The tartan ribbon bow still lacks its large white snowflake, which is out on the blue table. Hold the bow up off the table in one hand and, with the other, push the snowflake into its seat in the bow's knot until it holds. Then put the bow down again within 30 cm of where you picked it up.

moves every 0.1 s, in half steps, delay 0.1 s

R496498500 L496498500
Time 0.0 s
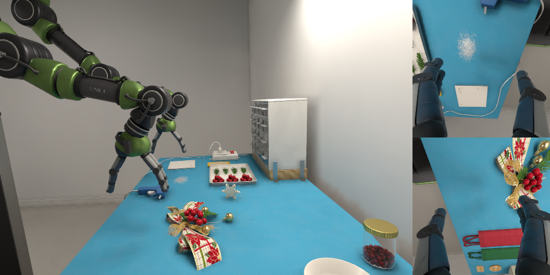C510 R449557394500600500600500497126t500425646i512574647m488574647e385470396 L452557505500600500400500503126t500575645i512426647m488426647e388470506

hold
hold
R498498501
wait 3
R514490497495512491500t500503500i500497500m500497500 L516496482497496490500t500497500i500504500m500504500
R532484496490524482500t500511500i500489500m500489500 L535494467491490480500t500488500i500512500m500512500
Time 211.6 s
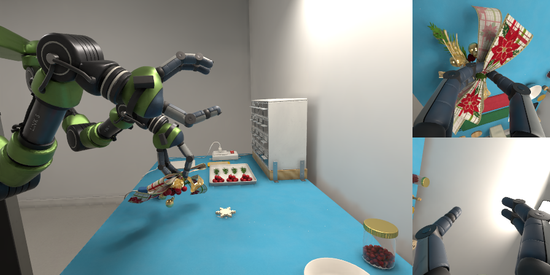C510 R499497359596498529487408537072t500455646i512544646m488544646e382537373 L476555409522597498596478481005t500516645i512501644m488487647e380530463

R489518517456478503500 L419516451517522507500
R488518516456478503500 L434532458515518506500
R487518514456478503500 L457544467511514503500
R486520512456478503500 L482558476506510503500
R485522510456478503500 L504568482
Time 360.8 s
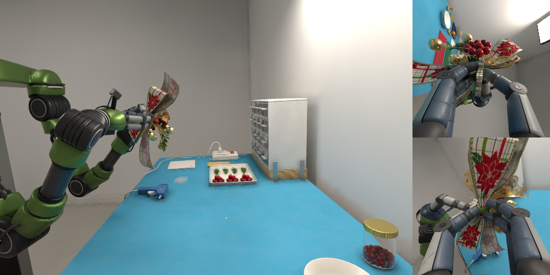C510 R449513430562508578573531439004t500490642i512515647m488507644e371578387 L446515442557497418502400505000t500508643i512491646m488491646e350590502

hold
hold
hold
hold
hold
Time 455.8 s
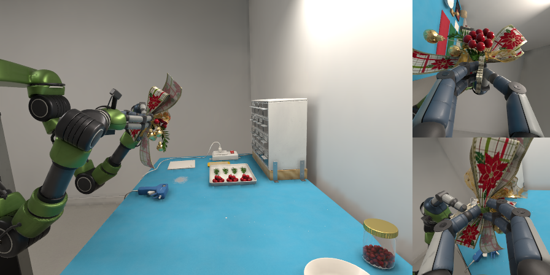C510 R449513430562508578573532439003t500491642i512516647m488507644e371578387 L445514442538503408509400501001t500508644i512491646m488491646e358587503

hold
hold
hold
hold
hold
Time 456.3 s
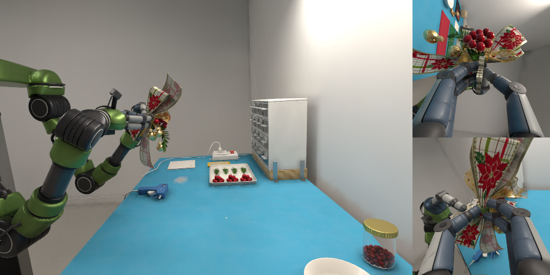C510 R449513430562508578573532439003t500491642i512516647m488507644e371578387 L445514442538503408509400501001t500508644i512491646m488491646e358587503

hold
hold
hold
hold
hold
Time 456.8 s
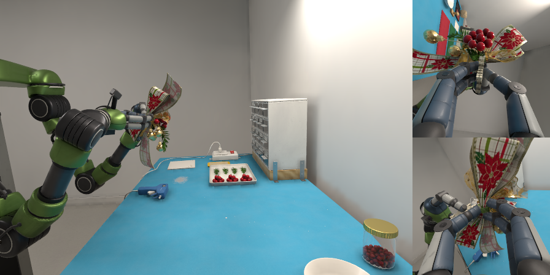C510 R449513430562508578573532439004t500491642i512516647m488507644e371578387 L445514442538503408509400501001t500508644i512491646m488491646e358587503

hold
hold
hold
hold
hold
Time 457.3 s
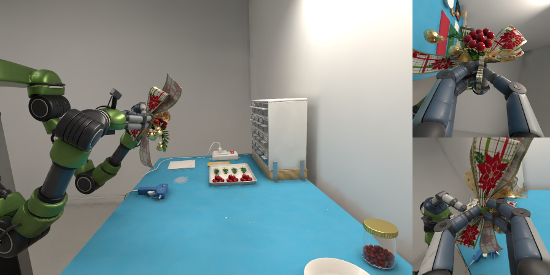C510 R449513430562508578573532439004t500491642i512516647m488507644e371578387 L445514442538503408509400501001t500508644i512491646m488491646e358587503

hold
hold
hold
hold
hold
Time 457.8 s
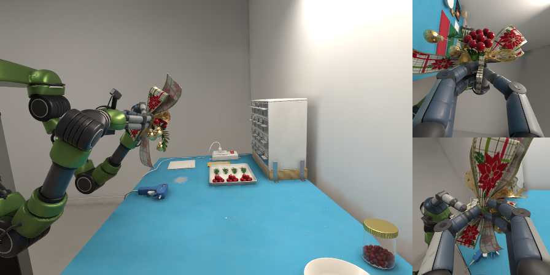C510 R449513430562508578573532439004t500491642i512516647m488507644e371578387 L445514442538503408509400501001t500508644i512491646m488491646e358587503

hold
hold
hold
hold
hold
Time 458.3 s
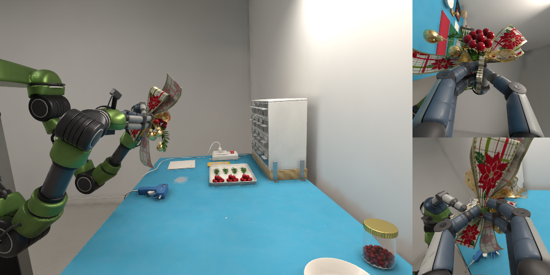C510 R449513430562508578573532439003t500491642i512516647m488507644e371578387 L445514442538503408509400501001t500508644i512491646m488491646e358587503

hold
hold
hold
hold
hold
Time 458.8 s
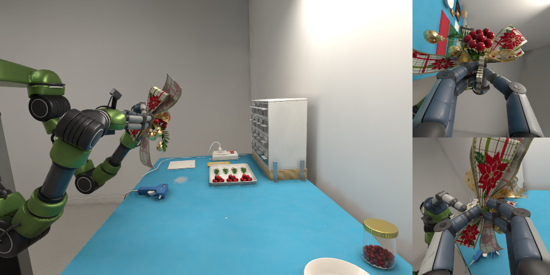C510 R449513430562508578573532439004t500491642i512516647m488507644e371578387 L445514442538503408509400501001t500508644i512491646m488491646e358587503

hold
hold
hold
hold
hold
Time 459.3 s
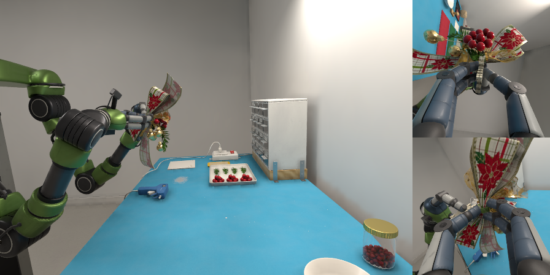C510 R449513430562508578573532439004t500491642i512516647m488507644e371578387 L445514442538503408509400501001t500508644i512491646m488491646e358587503

hold
hold
hold
hold
hold
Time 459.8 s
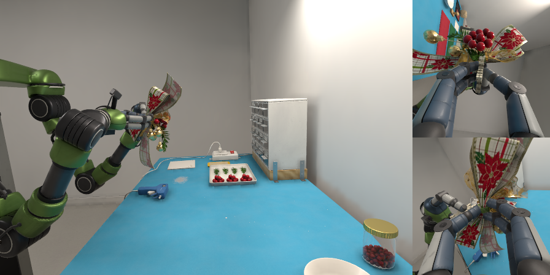C510 R449513430562508578573532439004t500491642i512516647m488507644e371578387 L445514442538503408509400501001t500508644i512491646m488491646e358587503

hold
L499500503
hold
hold
L497498504
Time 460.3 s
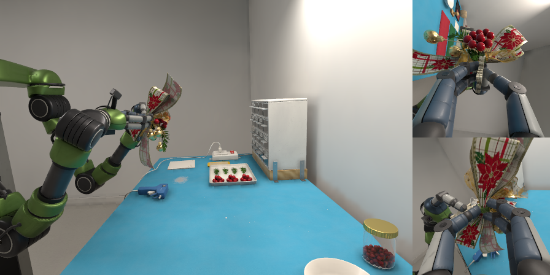C510 R449513430562508578573532439004t500491642i512516647m488507644e371578387 L445514442538503408509400501001t500508644i512491646m488491646e358587503

hold
hold
hold
hold
hold
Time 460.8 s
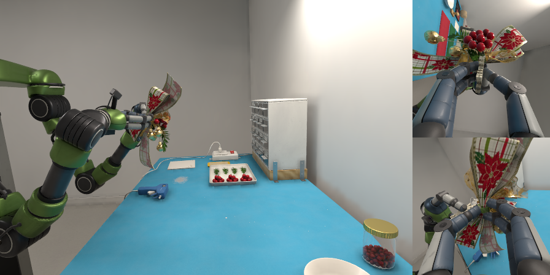C510 R449513430562508578573532439004t500491642i512516647m488507644e371578387 L445514442538503408509400501001t500508644i512491646m488491646e358587503

hold
hold
hold
hold
hold
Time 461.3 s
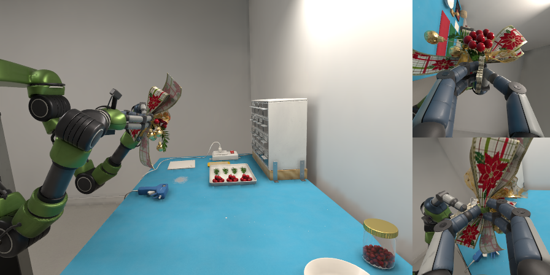C510 R449513430562508578573532439004t500491642i512516647m488507644e371578387 L445514442538503408509400501001t500508644i512491646m488491646e358587503

hold
hold
hold
hold
hold
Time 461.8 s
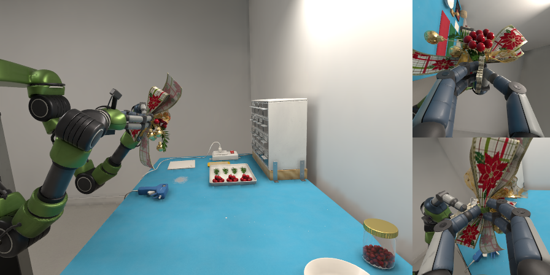C510 R449513430562508578573532439004t500491642i512516647m488507644e371578387 L445514442538503408509400501001t500508644i512491646m488491646e358587503

hold
hold
hold
hold
hold
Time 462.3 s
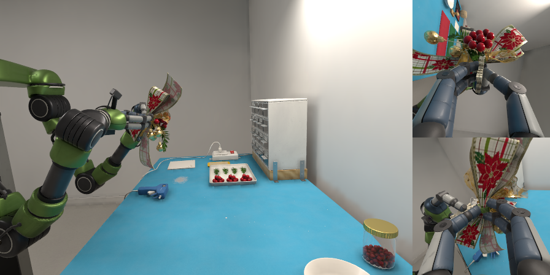C510 R449513430562508578573532439004t500491642i512516647m488507644e371578387 L445514442538503408509400501001t500508644i512491646m488491646e358587503

hold
hold
hold
hold
hold
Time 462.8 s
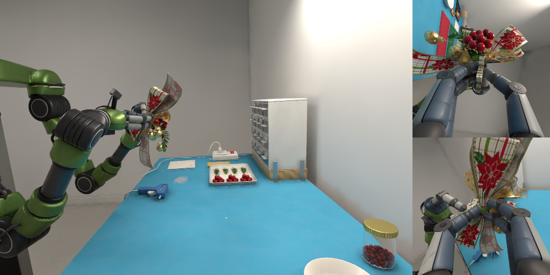C510 R449513430562508578573532439004t500491642i512516647m488507644e371578387 L445514442538503408509400501001t500508644i512491646m488491646e358587503

hold
hold
hold
hold
hold
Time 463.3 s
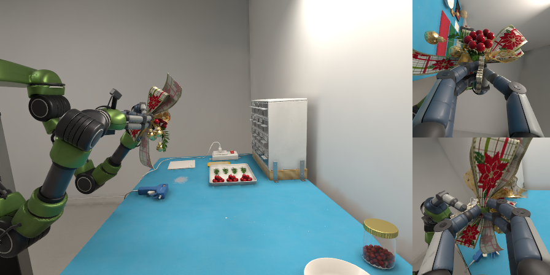C510 R449513430562508578573532439004t500491642i512516647m488507644e371578387 L445514442538503408509400501001t500508644i512491646m488491646e358587503

hold
hold
hold
hold
hold
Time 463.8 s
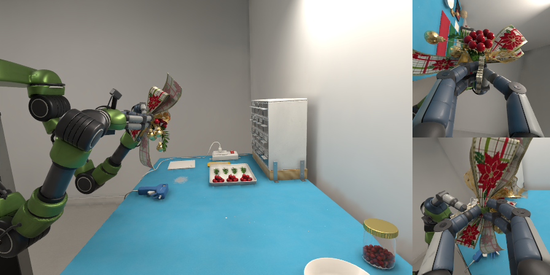C510 R449513430562508578573532439004t500491642i512516647m488507644e371578387 L445514442538503408509400501001t500508644i512491646m488491646e358587503

hold
hold
hold
hold
hold
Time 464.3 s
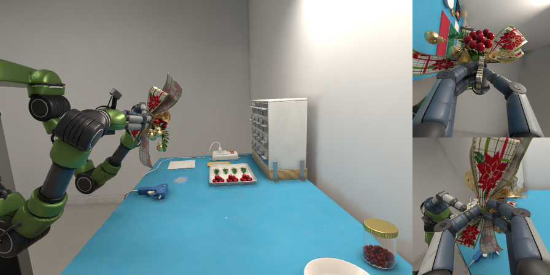C510 R449513430562508578573532439004t500491642i512516647m488507644e371578387 L445514443538503408509400501001t500508644i512491646m488491646e358587503

hold
hold
hold
hold
hold
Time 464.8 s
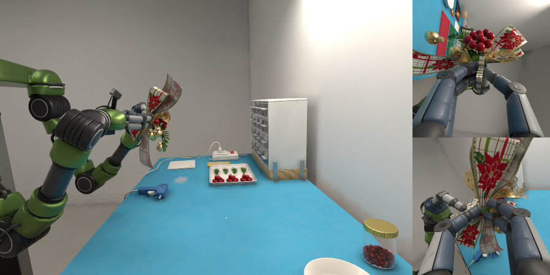C510 R449513430562508578573532439004t500491642i512516647m488507644e371578387 L445514443538503408509400501001t500508644i512491646m488491646e358587503

hold
hold
hold
hold
hold
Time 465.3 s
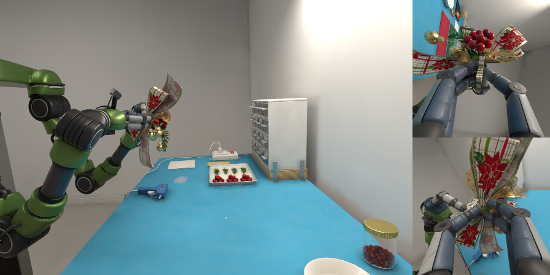C510 R449513430562508578573532439003t500491642i512516647m488507644e371578387 L445514443538503408509400501001t500508644i512491646m488491646e358587503

hold
hold
hold
hold
hold
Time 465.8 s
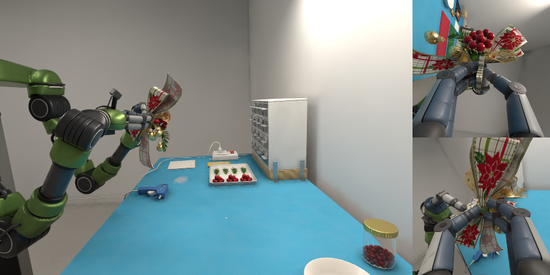C510 R449513430562508578573532439003t500491642i512516647m488507644e371578387 L445514443538503408509400501001t500508644i512491646m488491646e358587503

hold
hold
hold
hold
L497498499
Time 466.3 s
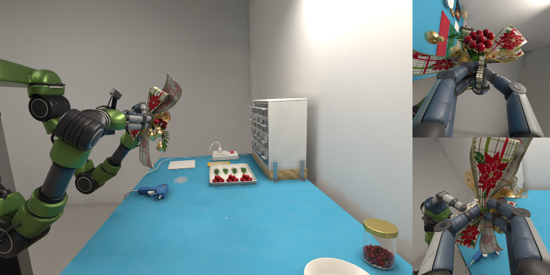C510 R449513430562508578573532439004t500491642i512516647m488507644e371578387 L445514443538503408509400501001t500508644i512491646m488491646e358587503

L496498497
L494498494
L493496492
L493496490
L493496490
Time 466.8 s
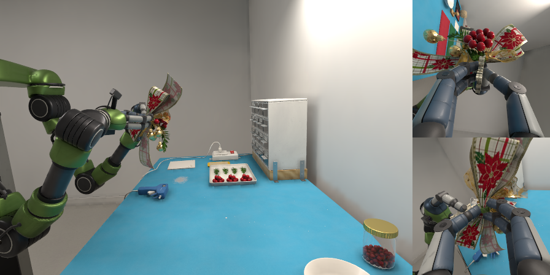C510 R449513430562508578573532439003t500491642i512516647m488507644e371578387 L445514442538503408509400501001t500508644i512491646m488491646e358587503

L493496490
Rt500515493m500490495 L493496490
L493496490502502499500
Rt500515493i500480492m500489495 L492496489
L492496489
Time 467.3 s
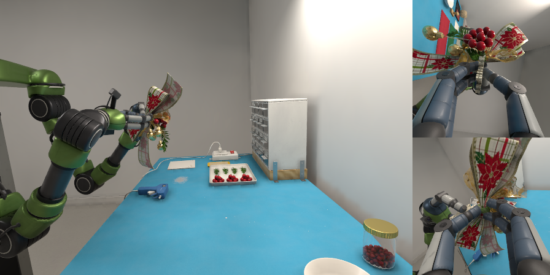C510 R449513429562508578573532439003t500492642i512516647m488507644e371578387 L444514441539503408509400501001t500508644i512491646m488491646e358587502

L492496489
hold
hold
hold
hold
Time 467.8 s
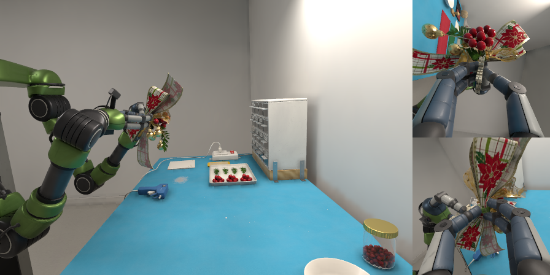C510 R449513429562508578573532439003t500492642i512517647m488507644e371578386 L444514440539504408509400500001t500508644i512491646m488490647e358587502

hold
hold
hold
hold
hold
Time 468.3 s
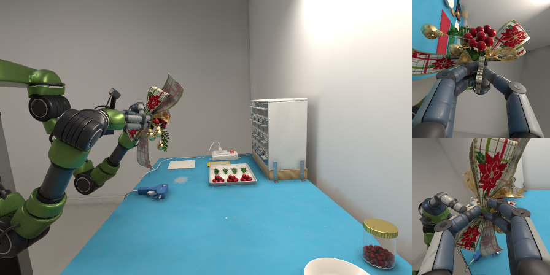C510 R449513429562508578573532439003t500492642i512517647m488507644e371578386 L444514440539504408509400500001t500508644i512491646m488490647e358587502

hold
hold
hold
hold
hold
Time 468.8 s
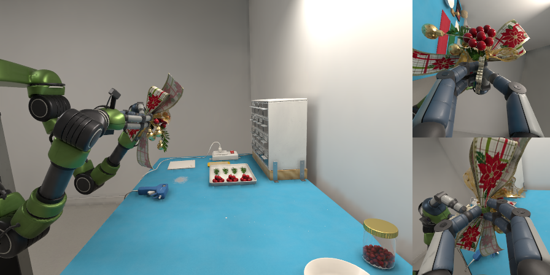C510 R449513429562508578573532439003t500492642i512517647m488507644e371578386 L444514440539504408509400500001t500508644i512491646m488490647e358587502

hold
hold
hold
hold
hold
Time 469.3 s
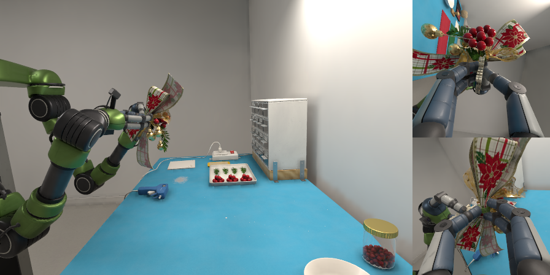C510 R449513429562508578573532439003t500492642i512517647m488507644e371578386 L444514440539504408509400500001t500508644i512491646m488490647e358587502

hold
hold
hold
hold
hold
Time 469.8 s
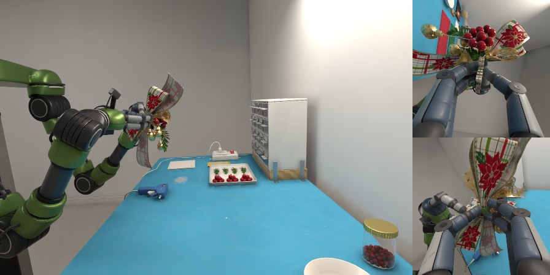C510 R449513429562508578573532439003t500492642i512517648m488507644e371578386 L444514440539504408509400500001t500508644i512491646m488490647e358587502

hold
hold
hold
hold
hold
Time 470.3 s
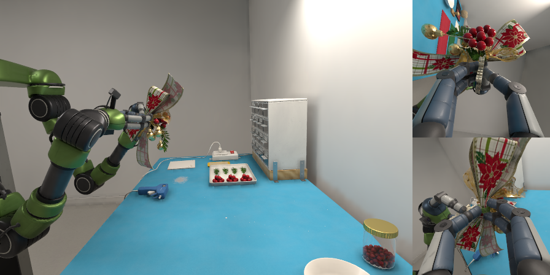C510 R449513429562508578573532439003t500492642i512517648m488507644e371578386 L444514440539504408509400500001t500508644i512491646m488490647e358587502

hold
hold
hold
hold
hold
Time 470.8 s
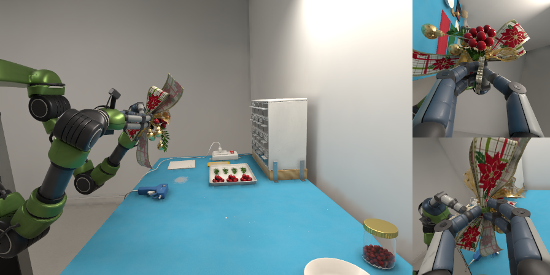C510 R449513429562508578573532439003t500492642i512517648m488507644e371578386 L444514440539504408509400500001t500508644i512491646m488490647e358587502

hold
hold
hold
hold
hold
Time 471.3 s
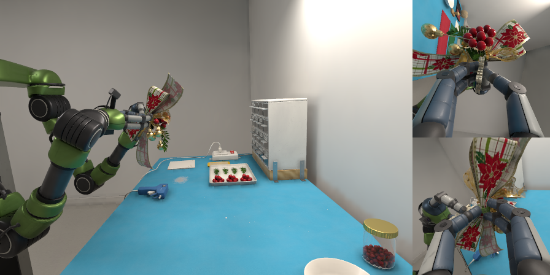C510 R449513429562508578573532439003t500492642i512517648m488507644e371578386 L444514440539504408509400500001t500508644i512491646m488490647e358587502

hold
hold
hold
hold
hold
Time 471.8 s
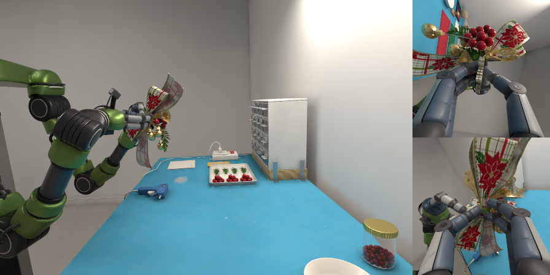C510 R449513429562508578573532439003t500492642i512517648m488507644e371578386 L444514440539504408509400500001t500508644i512491646m488490647e358587502

hold
hold
hold
hold
hold
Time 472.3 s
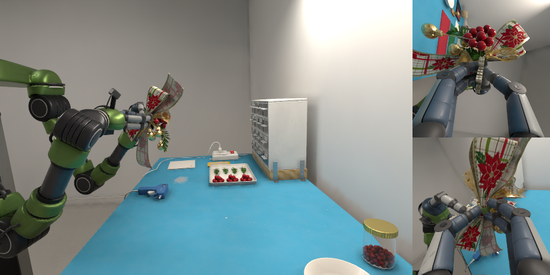C510 R449513429562508578573532439003t500492642i512517648m488507644e371578386 L444514440539504408509400500001t500508644i512491646m488490647e358587502

hold
hold
hold
hold
hold
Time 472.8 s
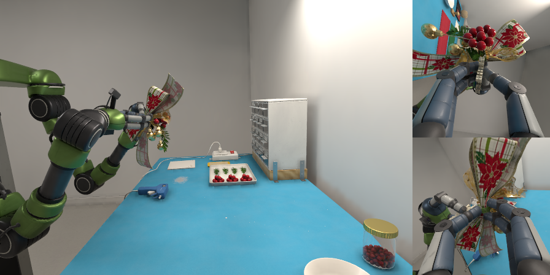C510 R449513429562508578573532439003t500492642i512517648m488507644e371578386 L444514440539504408509400500001t500508644i512491646m488490647e358587502

hold
hold
hold
L493496490
L493496490500500500500
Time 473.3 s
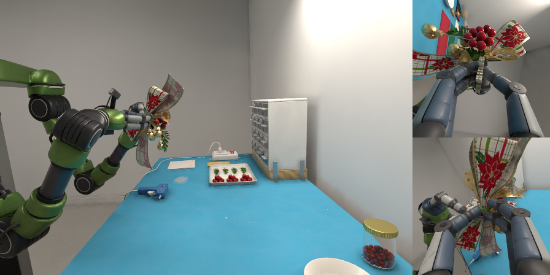C510 R449513429562508578573532439003t500492642i512517648m488507644e371578386 L444514440539504408509400500001t500508644i512491646m488490647e358587502

L492496489501500502500
L492494486501498502500
hold
L492494486
L492496489500502500500
